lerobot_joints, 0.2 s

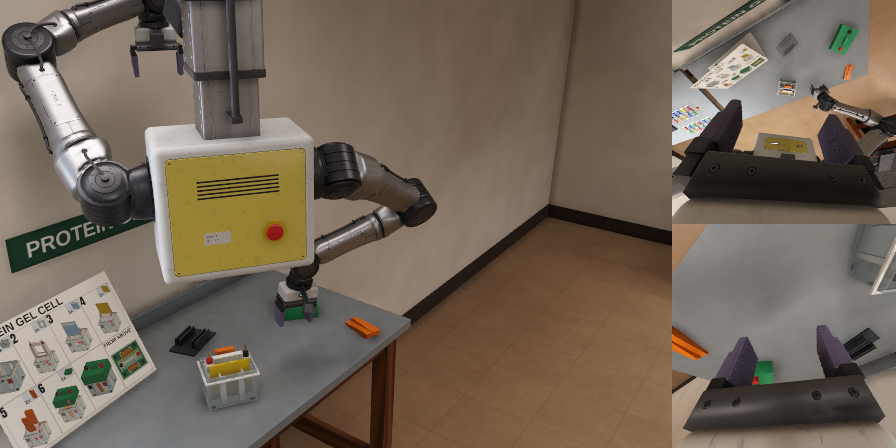R joints 49 53 -110 129 28 -65 -95, 253 -196 145, 10 11 -99, -15 98 10, 74. L joints 131 23 -94 85 127 -105 66, 460 81 781, 1 0 -100, 0 -100 0, 94. Torso joints 540. Base. Camera -1279 226 1069, 87 -31 -38, -33 -94 1
{"right_j1.pos": 49.2, "right_j2.pos": 52.9, "right_j3.pos": -109.5, "right_j4.pos": 129.2, "right_j5.pos": 28.1, "right_j6.pos": -64.5, "right_j7.pos": -94.9, "right_grip.pos": 79, "left_j1.pos": 131.3, "left_j2.pos": 23.2, "left_j3.pos": -93.8, "left_j4.pos": 85.3, "left_j5.pos": 127.1, "left_j6.pos": -104.7, "left_j7.pos": 65.6, "left_grip.pos": 100, "t1.pos": 539.6, "forward.pos": 0.0, "left.pos": 0.0, "turn_left.pos": 0.0}

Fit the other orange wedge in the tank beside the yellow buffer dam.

{"right_j1.pos": 45.9, "right_j2.pos": 61.9, "right_j3.pos": -110.0, "right_j4.pos": 129.2, "right_j5.pos": 12.3, "right_j6.pos": -56.4, "right_j7.pos": -94.7, "right_grip.pos": 79, "left_j1.pos": 131.3, "left_j2.pos": 23.2, "left_j3.pos": -93.8, "left_j4.pos": 85.3, "left_j5.pos": 127.1, "left_j6.pos": -104.8, "left_j7.pos": 65.6, "left_grip.pos": 100, "t1.pos": 539.6, "forward.pos": 0.0, "left.pos": 0.0, "turn_left.pos": 0.0}
